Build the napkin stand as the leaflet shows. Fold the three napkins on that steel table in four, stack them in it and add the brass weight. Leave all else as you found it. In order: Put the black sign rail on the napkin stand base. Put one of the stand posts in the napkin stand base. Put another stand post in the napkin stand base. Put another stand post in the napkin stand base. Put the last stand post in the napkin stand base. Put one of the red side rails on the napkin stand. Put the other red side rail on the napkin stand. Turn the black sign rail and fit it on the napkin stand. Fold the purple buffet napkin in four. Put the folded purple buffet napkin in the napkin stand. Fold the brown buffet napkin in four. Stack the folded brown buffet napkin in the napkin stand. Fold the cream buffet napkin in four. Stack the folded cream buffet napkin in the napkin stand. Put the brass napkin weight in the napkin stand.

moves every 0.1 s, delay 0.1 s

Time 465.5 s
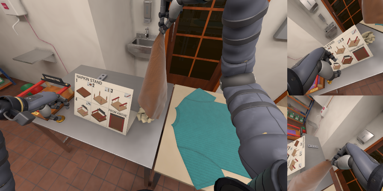C545 R514534357480593531450463578000t514541625i517552626m506545562r490543556l478542551e576567329 L417600324504598517473517405020t515478624i515428626m506457574r490460566l479461559e396622250 E485545

B473499520
B460498535
R500496491 L500497492 B449497545
B442496548
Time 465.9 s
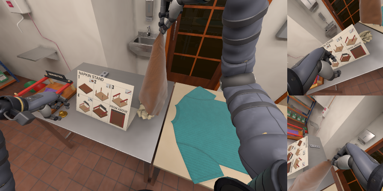C545 R514534357480593531450463578000t514541625i517552626m506545562r490543556l478542551e576567327 L417601323504599516473517405020t515478624i515428626m506457574r490460566l479461559e396622248 E485545

B438496550
B438495547
L502500501 B441495544
B447496538
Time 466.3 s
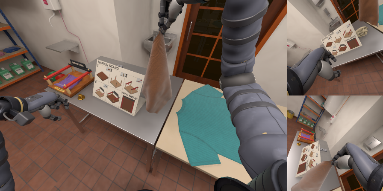C545 R514533357480593532450463578000t514541625i517552626m506545562r490543556l478542551e577567329 L417600324505598517473518405020t515478624i515428626m506457574r490460566l479461559e396622250 E485545

B456496528
B468497520
L501501504 B481497510
R501503506 B494497502
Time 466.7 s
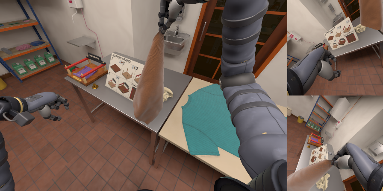C545 R514533357480593532450462578000t514541625i517552626m506545562r490543556l478542551e576567330 L417600324504598517473518405020t515478624i515428626m506457574r490460566l479461559e396622252 E485545

B500497506
B501497520
R498500500 B500497535
L497499496 B500497546
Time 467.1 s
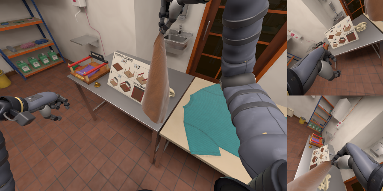C545 R514534357480593531450463578000t514541625i517552626m506545562r490543556l478542551e575567327 L417600323504599517473517405020t515478624i515428626m506457574r490460566l479461559e395622249 E485545

R496498496 B500498555
L498500499 B500498563
R500500502 B500498569
R500500501 B500498574
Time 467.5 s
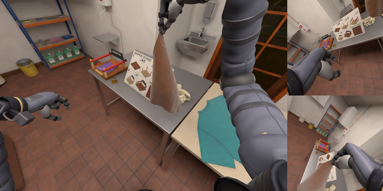C545 R514534357480593532450463578000t514541625i517552626m506545562r490543556l478542551e576567329 L417600324504598517473517405020t515478624i515428626m506457574r490460566l479461559e396622250 E485545

B500497576
L499500498 B501497577
B501497575
B501497572
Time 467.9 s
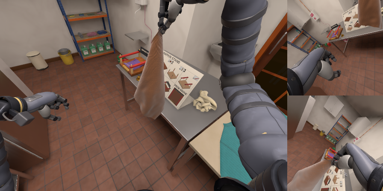C545 R514534357480593531450463578000t514541625i517551626m506545562r490543556l478542551e576567329 L416600323505598517473517405020t515478624i515428626m506457574r490460566l479461559e396622250 E485545

B501497566
B502497558
B502497550
B502497541
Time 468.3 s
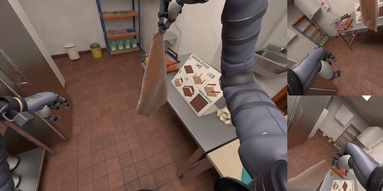C545 R514534357480593531450463578000t514541625i517551626m506545562r490543556l478542551e576567329 L416600323505598517473518405020t515478624i515428626m506457574r490460566l479461559e396622250 E485545

R502500500 L501500501 B501497529
B501497516
R503500500 L503499501
B504497500
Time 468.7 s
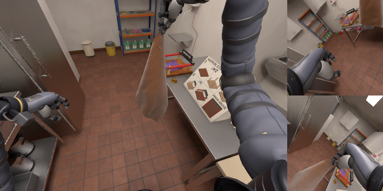C545 R514534357480593531450463578000t514541625i517551626m506545562r490543556l478542551e576567329 L417600324505598517473518405020t515478624i515428626m506457574r490460566l479461559e396622250 E485545

B508497500
B512497503
B516497506
L498501501 B520497507
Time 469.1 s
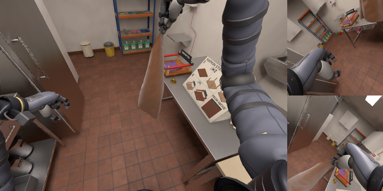C545 R514533357480593532450462578000t514541625i517551626m506545562r490543556l478542551e576567329 L417600324504598517473518405020t515478624i515428626m506457574r490460566l479461559e395622251 E485545

B524498509
B527498512
B531498513
B535499514
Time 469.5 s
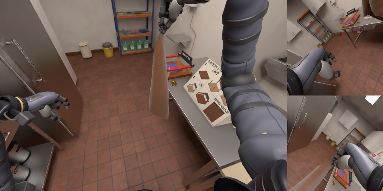C545 R514533357480593532450462578000t514541625i517551626m506545562r490543556l478542551e576567329 L417600324504598517473518405020t515478624i515428626m506457574r490460566l479461559e396622251 E485545

B539499515
B542500513
B545500512
B549500511
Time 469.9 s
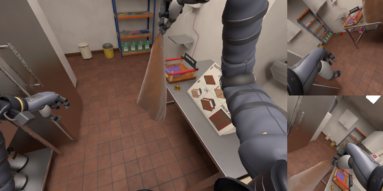C545 R514533357480593532450463578000t514541625i517551626m506545562r490543556l478542551e576567329 L417600324504598517473518405020t515478624i515428626m506457574r490460566l479461559e396622251 E485545

B552501510
B555501510
B558501508
B561502507
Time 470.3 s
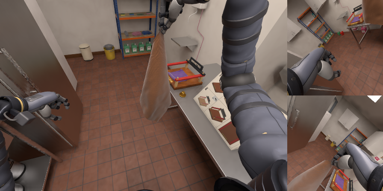C545 R514533357480593532450462578000t514541625i517551626m506545562r490543556l478542551e576567329 L417600324504598517473517405020t515478624i515428626m506457574r490460566l479461559e396622251 E485545

B563502507
B565502504
B567502502
R500500500 B569502502
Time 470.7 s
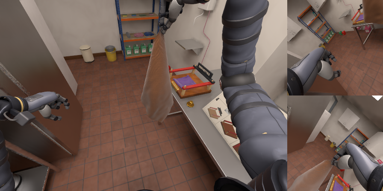C545 R514534357480593532450463578000t514541625i517551626m506545562r490543556l478542551e576567329 L417600324504598517473517405020t515478624i515428626m506457574r490460566l479461559e396622250 E485545

B570502500
B572502499
B573501498
B574501497
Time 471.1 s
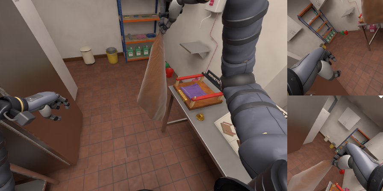C545 R514534357480593532450463578000t514541625i517551626m506545562r490543556l478542551e576567329 L417600324504598517473517405020t515478624i515428626m506457574r490460566l479461559e396622250 E485545

B575501497
B576501498
B576501497
B576501497
